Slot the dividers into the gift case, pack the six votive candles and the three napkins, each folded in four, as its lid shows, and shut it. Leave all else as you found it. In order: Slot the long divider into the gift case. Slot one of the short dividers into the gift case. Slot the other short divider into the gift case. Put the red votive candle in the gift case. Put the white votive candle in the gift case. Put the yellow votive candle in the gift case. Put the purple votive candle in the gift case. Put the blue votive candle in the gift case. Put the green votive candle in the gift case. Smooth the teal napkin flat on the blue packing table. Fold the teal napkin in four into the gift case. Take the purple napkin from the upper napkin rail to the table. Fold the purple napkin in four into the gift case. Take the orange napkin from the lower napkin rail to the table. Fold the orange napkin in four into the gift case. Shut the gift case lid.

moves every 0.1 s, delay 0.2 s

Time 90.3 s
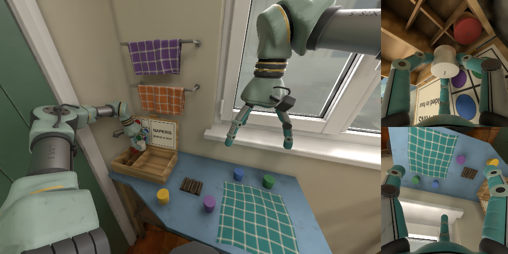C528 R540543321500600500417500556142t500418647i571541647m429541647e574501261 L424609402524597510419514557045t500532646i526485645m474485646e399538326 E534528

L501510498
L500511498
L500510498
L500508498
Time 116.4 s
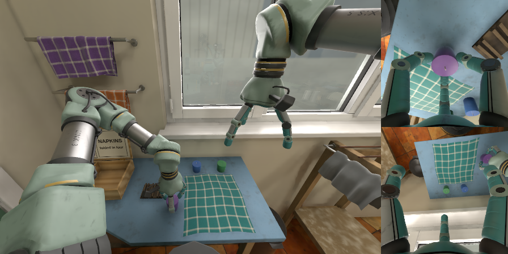C528 R539542321500600500417500556142t500418647i571541647m429541647e573500261 L479623324500600500409500540045t500532646i527485646m474485646e420527335 E534528

Li489506496
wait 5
L500497498
L500494498
L500490498
L499486499
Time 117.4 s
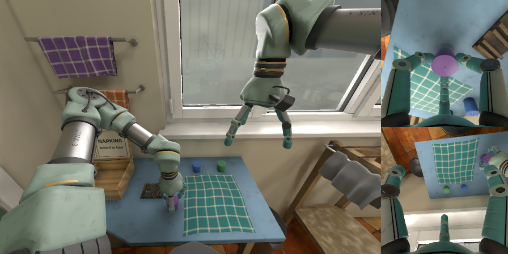C528 R539542321500600500417500556142t500418647i571541647m429541647e573500261 L479623324500600500409500540044t500531646i526485646m475485646e420527335 E534528

L497480500
L493474502
L487468505500499500500
L480464507499498500500
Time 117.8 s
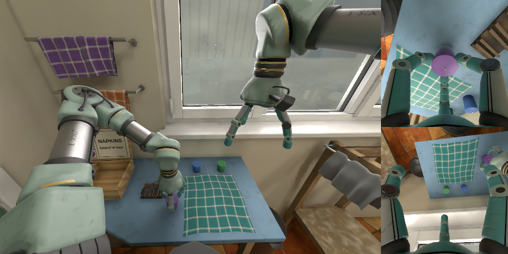C528 R539542321500600500417500556142t500418647i571541647m429541647e573500261 L478619324500600500408500540044t500531646i526485646m475485646e417525333 E534528

L471465509499496500500
L462468510499494500500
L452475509500492501500
L446482508500490501500e439548465
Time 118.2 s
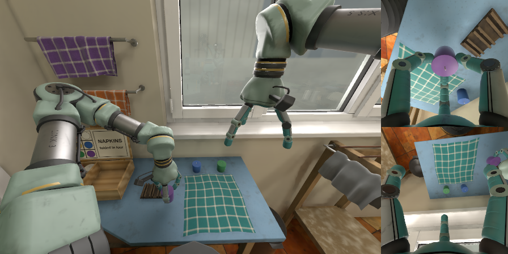C528 R539542321500600500417500556142t500418647i571541647m429541647e573500261 L472608327501600499408501538044t500531646i526485646m475485646e404524325 E534528

L451489505500490501500e447563471
L459495503500492501500e458577479
L466498502500493501500i489507495m510507496
L470499501500494501500
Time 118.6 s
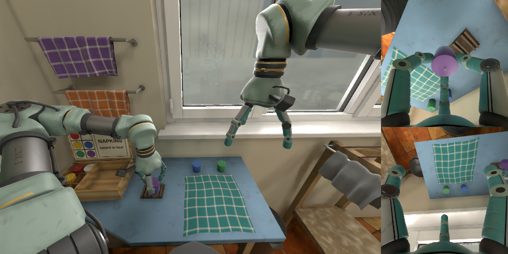C528 R539542321500600500417500556142t500418647i571541647m429541647e574501261 L458603330501600499405501530044t500531646i526485646m475485646e389535316 E534528

L471499501500494501500
L466500500499492501500
L459500501499490501500
L452500501500489501500
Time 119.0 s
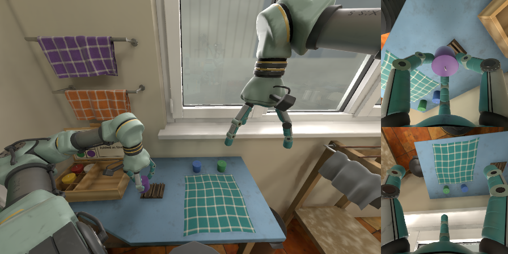C528 R539542321500600500417500556142t500418647i571541647m429541647e574500261 L448603331501600499403502524044t500531646i526485645m474486646e383562313 E534528

L445499503500488501500
L438498504500487501500
L432498505500486502500e473499450
L428498505500485502500e474489449
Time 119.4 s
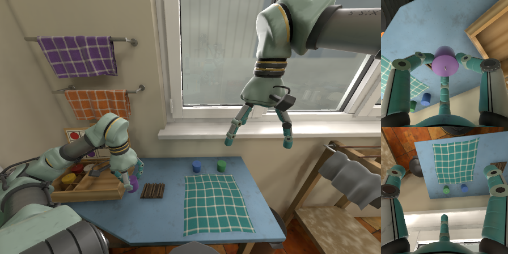C528 R539542321500600500417500556142t500418647i571541647m429541647e574500261 L433603332502600498401503513044t500531646i526485645m474486646e377576300 E534528

L427498505501485502500e476482450
L427497505501484502500e480480455
L427497506501484502500e485484462
L427497506501485502500e490490470
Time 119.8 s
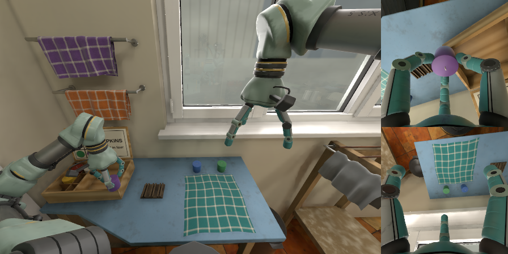C528 R539542321500600500417500556142t500418647i571541647m429541647e574501261 L415604334503600498400503499044t500531646i526485645m474486646e371575288 E534528

L428497506501485502500i490507496m511505496e494496478
L430498505500486502500e496500483
L435500504500487502500e498501490
L442502503500490502500e499501494
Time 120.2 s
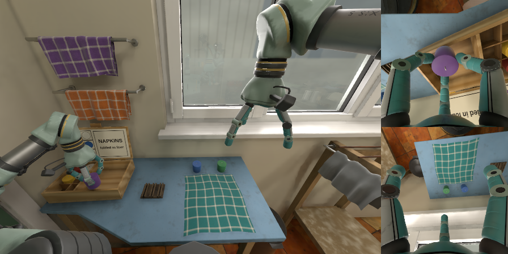C528 R540542321500600500417500556142t500418647i571541647m429541647e574501262 L390603337502600499402502481044t500531646i526485645m475486646e366571275 E534528

L453504502500493501500
L464504501500496501500
L475504500
L484503500
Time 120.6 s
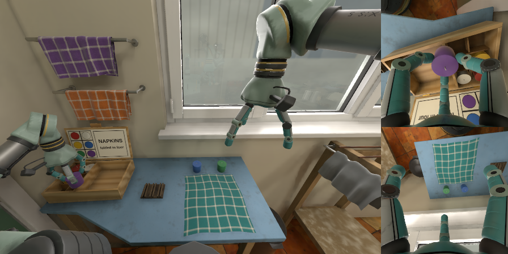C528 R540543321500600500417500556142t500418647i571541647m429541647e574501262 L372605338502600499404501471044t500531646i526485645m475485646e366571273 E534528

hold
hold
hold
hold
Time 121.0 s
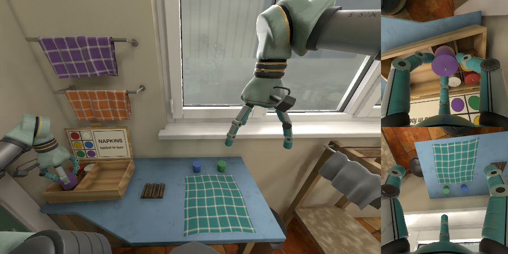C528 R540543321500600500417500556142t500418647i571541647m429541647e574501262 L367606339501600499405501470044t500531646i526485645m475485646e366571273 E534528

L500499498501500501500
L501501499
L501505499502500502500
L501509499e501507499
L501512498e501508498
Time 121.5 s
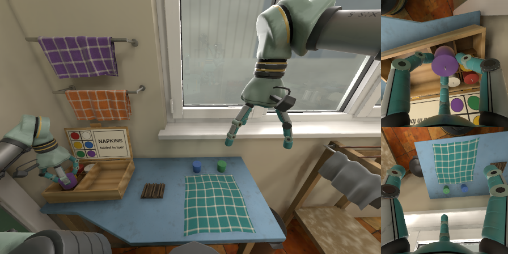C528 R540543321500600500417500556142t500418647i571541647m429541647e574501262 L367606339501600499405500470044t500531646i526485645m475485646e366572273 E534528

L500513498m510507496e501508498
L500512498e501507498
L500511499e502509500
L500508499e502508501
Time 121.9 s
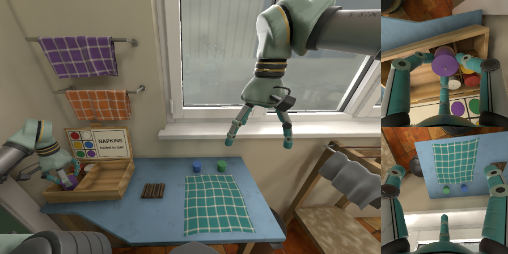C528 R540542321500600500417500556142t500418647i571541647m429541647e574501262 L367610339499600500405500470044t500531646i526485645m475486646e366574272 E534528

L501506499e502507502
L500504499e501504501
L500503498e501503502
Le500500500
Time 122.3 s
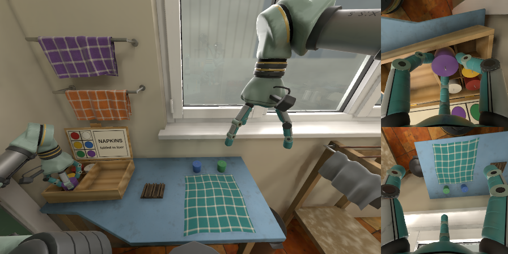C528 R540542321500600500417500556142t500418647i571541647m429541647e574501262 L367613339499600500405500470044t500531646i526485645m475486646e367577271 E534528

hold
hold
hold
hold
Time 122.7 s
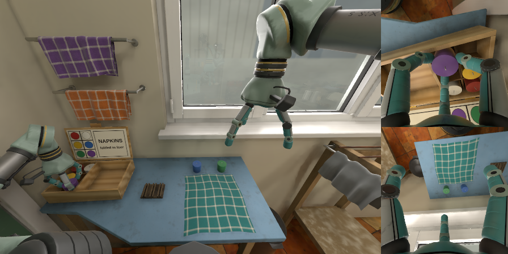C528 R540542321500600500417500556142t500418647i571541647m429541647e574501262 L367615339499600500405499470044t500531646i526485645m475486646e367577271 E534528

Li491506497m509505497
Lt500492497i492506497m508505497
Lt500495498i494504498m506503498
Lt500498499i498501499m502501499
Lt500501500i501500500m499500500
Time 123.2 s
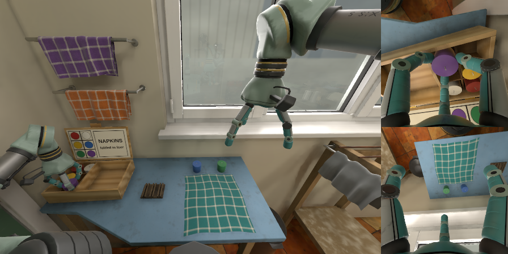C528 R540542321500600500417500556142t500418647i571541647m429541647e574501262 L367615339499600500405500470045t500532646i526485646m475486646e367577271 E534528

Lt500502500i502499500m498499500
Lt500502500i502499500m498499500
hold
Lt500502500i502499500m497498500
